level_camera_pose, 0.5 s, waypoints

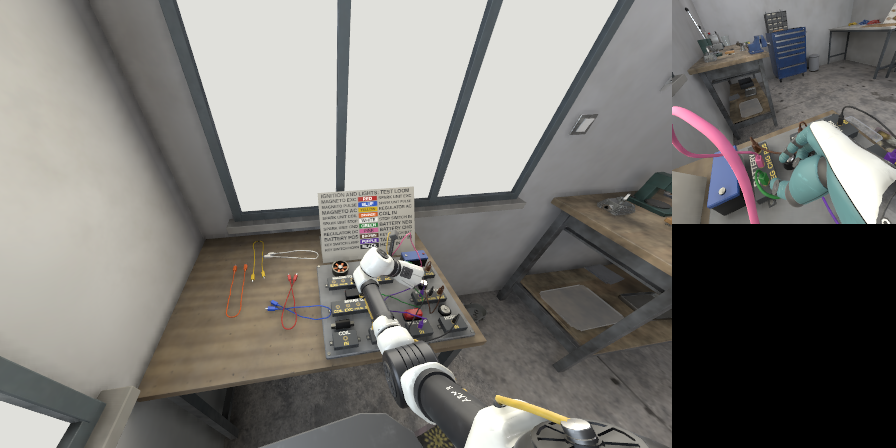R 289 646 542, 35 72 60, 87 0 -50, 13, tips 14 26 125, 15 65 126, 6 43 74, -10 40 66, -22 40 59. Base. Camera 740, 0 62 78, 100 -1 0
R572662386535572560587500450013t500500500i500500500m500500500r500500500l500500500 B500500500

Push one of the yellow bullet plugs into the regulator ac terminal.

R570653376535572560587500450009t501504500l501499501
